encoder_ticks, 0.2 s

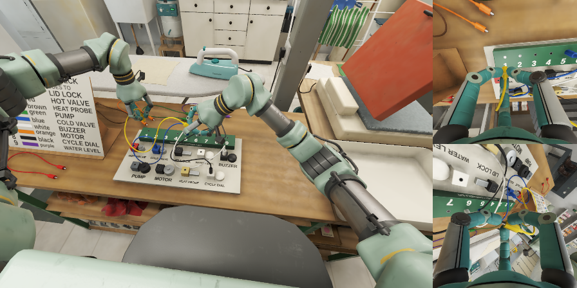R joints 59 6 -52 90 -135 92 129, 501 151 974, 0 70 -71, 0 71 70, 13, tips 0 -14 132, 12 6 132, -13 7 132. L joints 95 46 -102 75 -115 99 -67, 577 358 948, 0 -1 -100, 42 -91 0, 7, tips 0 12 146, 9 -7 146, -10 -7 146. Torso joints 379. Base. Camera 103 12 1408, 62 7 -78, 12 -99 0
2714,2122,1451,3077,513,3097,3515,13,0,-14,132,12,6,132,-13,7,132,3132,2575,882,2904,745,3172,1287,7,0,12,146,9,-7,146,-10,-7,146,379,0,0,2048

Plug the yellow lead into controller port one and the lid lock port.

2712,2121,1450,3077,512,3095,3516,0,0,-11,130,4,4,128,-6,3,128,3104,2573,886,2899,742,3144,1298,24,0,-14,130,-21,12,120,19,11,121,379,0,0,2048
